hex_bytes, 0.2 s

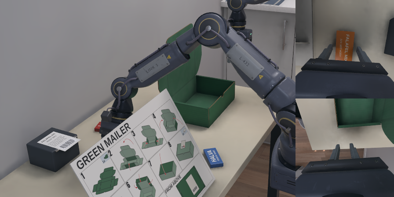R 292 696 1734, -5 99 -12, -87 1 49, 31. L -151 807 1248, -20 93 -32, -84 0 54, 78. Base. Camera 832, -3 44 90, 100 6 0

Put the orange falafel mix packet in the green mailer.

800800800800800800B6B7EA8038487F57F57F649A800800800
